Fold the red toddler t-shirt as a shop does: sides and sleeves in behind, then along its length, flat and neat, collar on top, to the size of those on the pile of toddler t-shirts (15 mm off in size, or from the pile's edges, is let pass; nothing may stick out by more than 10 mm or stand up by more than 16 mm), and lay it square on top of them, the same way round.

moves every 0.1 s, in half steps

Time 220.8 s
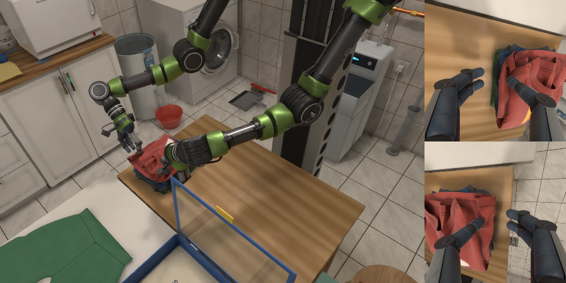C545 R416707453516597480426526562037t500472646i512527647m488527647e473643508 L457707418477597513427475564038t500528646i512473647m488473647e561648435

R499484508502500504500 L510484495
R501480506 L508480497
R503480506 L508480499
R504478504 L508478501
R507476505i500499500 L506476503i500501500
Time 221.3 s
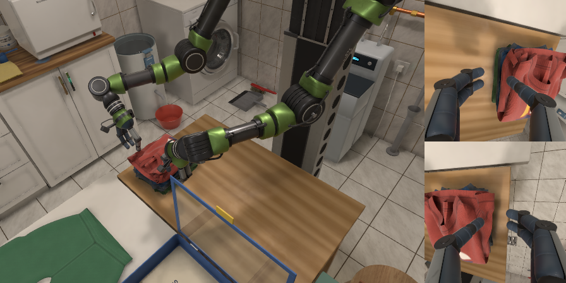C545 R416704455515597480425524562037t500472646i512527647m488527647e474644509 L458703418478597512427476564038t500528646i512473647m488473647e562649435

R509474505 L507474505
R511474505 L507474507
R513472505 L509474507
R513474505 L509476507
R510480503 L506482503
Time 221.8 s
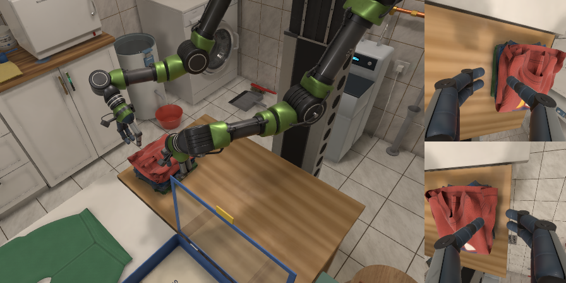C545 R418698456515597480425524562037t500472646i512526647m488527647e477646510 L459698419478597512427476564037t500528646i512474647m488473647e564649436

hold
hold
hold
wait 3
R504496500 L504496500
hold
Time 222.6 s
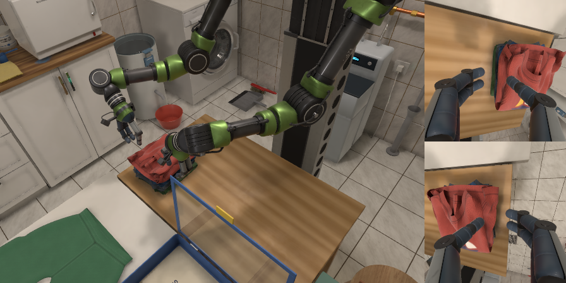C545 R418697456515597480425524562037t500472646i512526647m488527647e477646510 L459697419478597512427476564037t500528646i512474647m488473647e564650436

hold
hold
R503498488496502500500t500501500m500499500
R504498476492504499500
R505498465488504499500
R504498461486504499500t500501500
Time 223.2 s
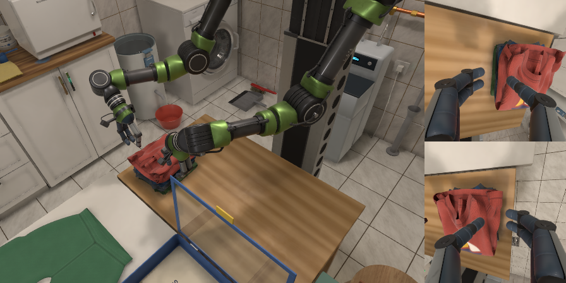C545 R418697452515596476426527562036t500473646i512526647m488526647e477646510 L460697419478597512427476564037t500528646i512474647m488473647e564650436

R504500459486504499500i500499500m500499500
R504502459484504499500i500499500
R504504461484502498500t500505498i500497499m500497499
R504506461484502498500t500502500i500498500m500498500
R505512463486500497500t500504499i500497499m500497499
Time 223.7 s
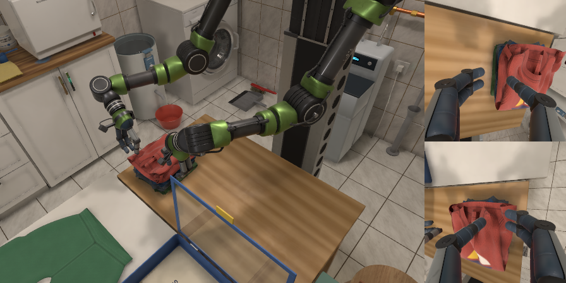C545 R419698443516592465428535560030t500476645i512524646m488524646e476645508 L460697419478597512427476564037t500528646i512474647m488473647e564650436

R505518467486500499500t500500501i500499501m500499501
R506522473488498499500t500503500i500498500m500498500
R504526480490498499500t500499501i500500501m500500501
R505524487
R505522493t500498500
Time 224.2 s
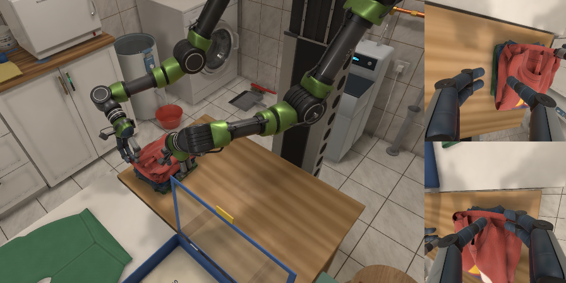C545 R419704437518589458428541556029t500477646i512523647m488523647e474643506 L460697419478597512427476564037t500528646i512474647m488473647e564650436

R504516500
R504512500
hold
R504504500m500501500
hold
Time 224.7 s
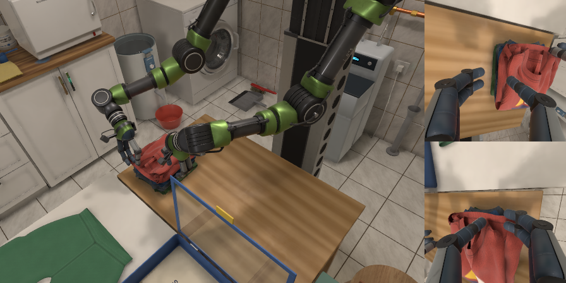C545 R419706437518589458428541556029t500476645i512523647m488521646e473642506 L460697419478597512427476564037t500528646i512474647m488473647e564650436

Rm500502500
Rm500503501
hold
R508502499m500504501
R510502495
R511502493m500504502
R513502491
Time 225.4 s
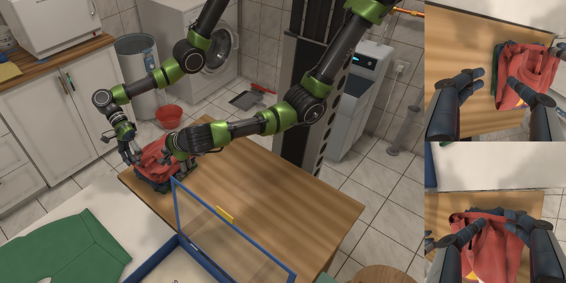C545 R420706436517589458428541556030t500476645i512523647m488523646e473642506 L460697419478597512427476564037t500528646i512474647m488473647e564650436

R513504491m500503502
R515504491
R515504491
R515504491
R515504491
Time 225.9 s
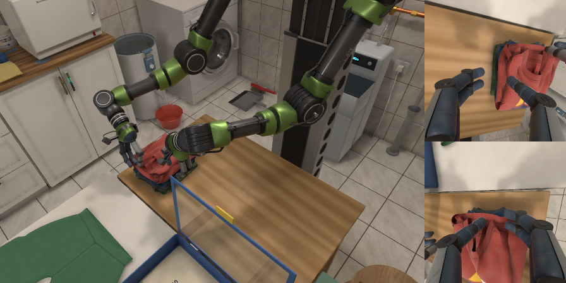C545 R421706434517589458428541556030t500476645i512523647m488523647e475643505 L460697419478597512427476564037t500528646i512474647m488473647e564649436

R515504493
hold
R510504497
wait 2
R508502497
Rm500501501
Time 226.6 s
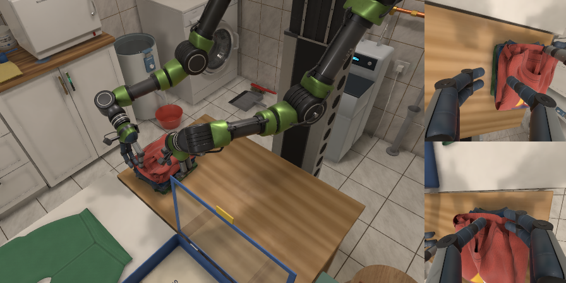C545 R422706433517589458428541556030t500476645i512523647m488524647e476644505 L460697419478597512427476564037t500528646i512474647m488473647e564649436

R508500495
R508500495
R508500495
R510500495
R510500495
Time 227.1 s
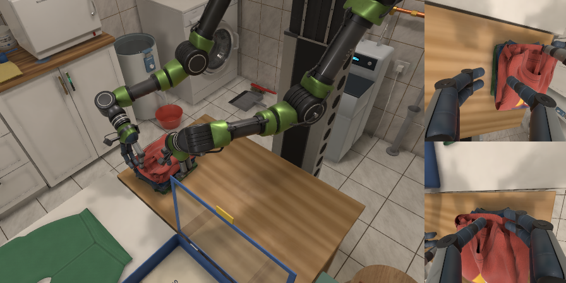C545 R423706432517589458428541556030t500476645i512523647m488524647e476644505 L460697419478597512427476564037t500528646i512474647m488473647e564650436

R510500495
R508496495m500500501
R506490497
R504484500m500499500
R502478504
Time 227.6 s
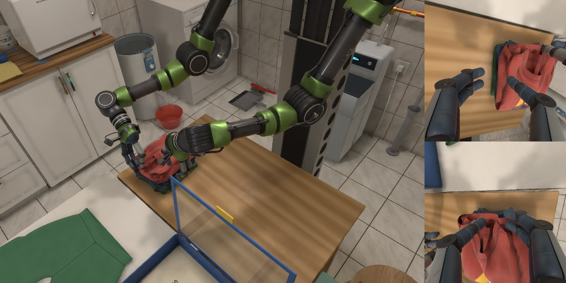C545 R424704432518589458428541556030t500476645i512523647m488524648e477644505 L460697419478597512427476564037t500528646i512474647m488473647e564650436

R501474512506502501500m500499499
R500470518510502503500
R500472524514502505500
R502476524514502505500
R504480524514502505500
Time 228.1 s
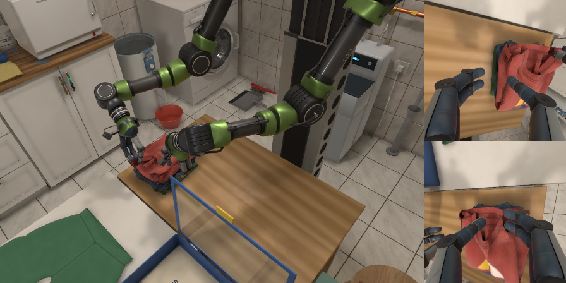C545 R424699436515592464428535560030t500476645i512523647m488523647e479646506 L460697419478597512427476564037t500528646i512474647m488473647e564650436

R506484520514502503500
R506488520512502503500
R508492517513502505500
R508494517511502505500
R509496515511502505500
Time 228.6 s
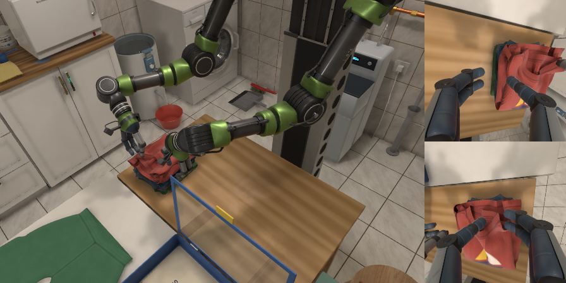C545 R424697440512596473428527564030t500476645i512523647m488523647e482648507 L460697419478597512427476564037t500528646i512474647m488473647e564650436

R507496511
hold
hold
hold
hold
R498498504498498496500 L496498498502500504500
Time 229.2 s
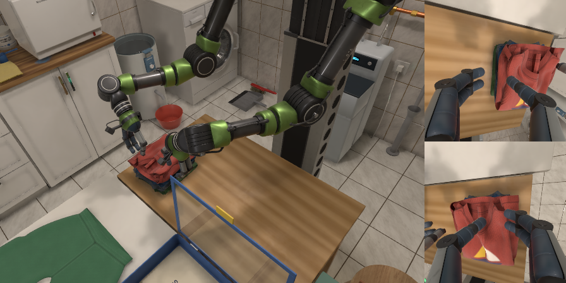C545 R425697441510596476428524565030t500476645i512523647m488523647e483648507 L459697419478597512427475564037t500528646i512474647m488473647e564650436

R495498507493496493500t500499500i500501500m500501500 L488496497505500508500
R493500509491496489500 L482496498507500511500
R493502509491496487500t500498500i500502500m500502500 L480496498509502513500
R493502509491496487500 L480498498509502513500
R493500509491496487500 L480498498509502513500
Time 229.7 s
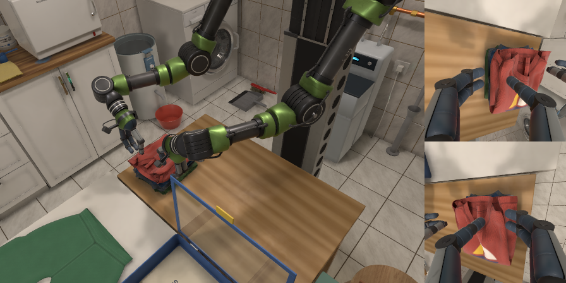C545 R423697443520593470429535561034t500474645i512525647m488525647e478646508 L455697419471594519431466563037t500528646i512474647m488473647e562648434

R495502509491496487500t500499500 L482500498507502513500
R495504507491496489500 L482500500507502513500
R497506506493496489500 L482502502507502513500
R498506504493498491500t500499500i500501500m500501500 L482502504507502513500
R500508504495498490500 L484504505505502512500
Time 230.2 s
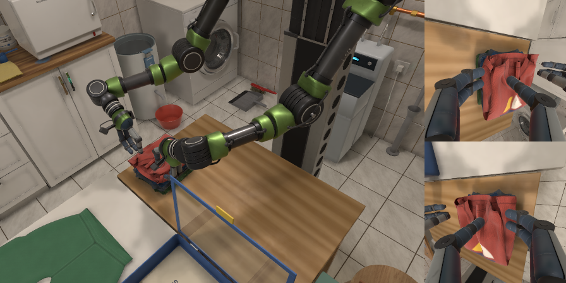C545 R422699444529589465431545557035t500473645i512525647m488526647e472642507 L450697419462589524435455562037t500528646i512474647m488473647e560647432

R502510502495500490500 L487506507505502510500
R504512498497500492500 L487512509503500508500
R508516495497500494500 L489518509503500508500
R507516493500500496500 L491520511
R510516495 L493520511500500504500
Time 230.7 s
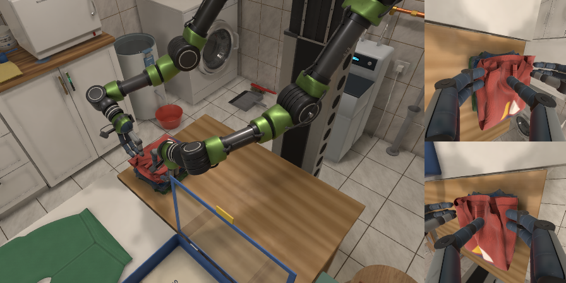C545 R422702444534587463434550556036t500473646i512526647m488526647e469640506 L446701421457586526438451561037t500528646i512474647m488473647e559646432

R510514495 L495516509
R510512495 L497514506
R508510495 L497510506
R508506495 L497508506
R508502495 L496504504
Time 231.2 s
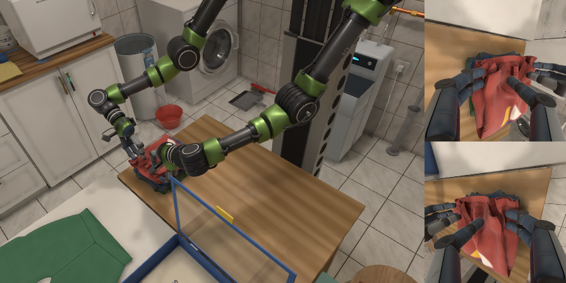C545 R423705442534587463434550556036t500473646i512526647m488526647e469639506 L445704423457586526438451561037t500528646i512474647m488473647e557645432

R508500495 L498500504
R508500497 L498498504
R508500497i500500499 L500498504
R508500497m500500499 L500500504
Ri500501499
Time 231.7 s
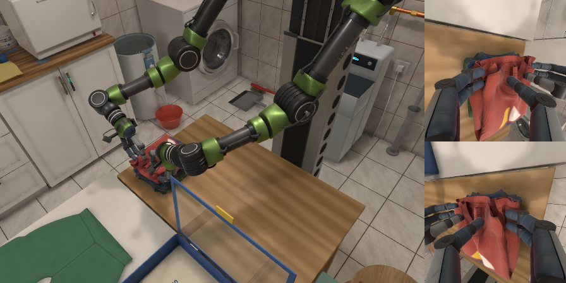C545 R424705442534587464434550556036t500473645i512526646m488526646e469640505 L444704424457586526438451561037t500528646i512474647m488473647e556645432

R506498497i500501500
Rm500501500
hold
hold
L502500500502500500500
Rm500500501
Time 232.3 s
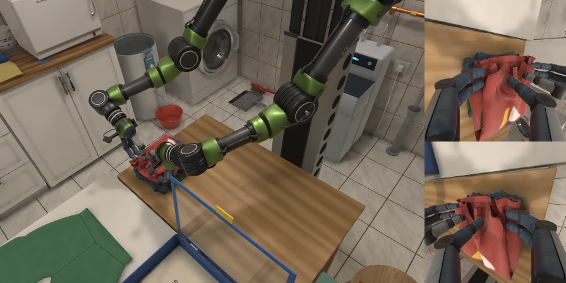C545 R424705441534587464434550556036t500473646i512526646m488526646e469640505 L444705424457586527438450561037t500528646i512474647m488473647e556645432

R504498500i500500501 L502502500502500498500
Rm500500501 L502502502
R506498499 L500500502
R506500497
R508500497 L498498504
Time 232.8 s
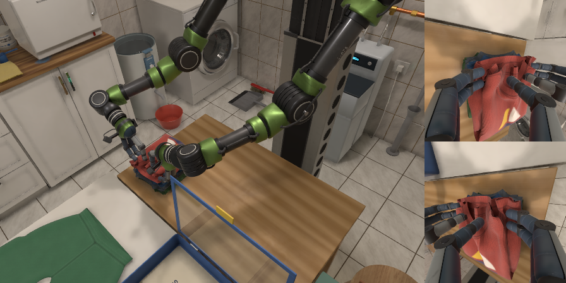C545 R425705441534587464434550556036t500473646i512526647m488526647e470640505 L443705424458587527438451561037t500528646i512474647m488473647e555644432

R508498497 L498498504
Lm500501500
R504494500498500500500 L502494502
R502488502496500502500 L506488499
R503482506494500503500 L510482499
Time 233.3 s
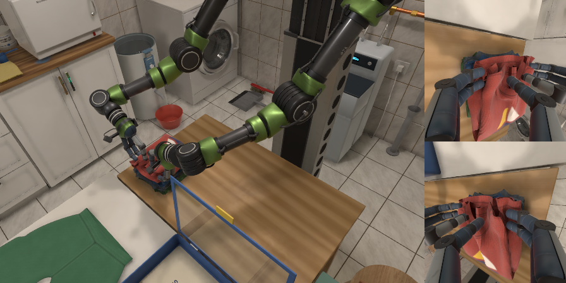C545 R425704441534586463433550555037t500473646i512526647m488527647e471641506 L443704424458587527438451561037t500528646i512474647m488474647e555644432

R503478512494500505500 L514480499
R504480520494500505500 L520482500502500500500
R503482528492500505500 L526482500
R505484534492498505500 L532482501504500502500
R508486537492498505500 L537486505
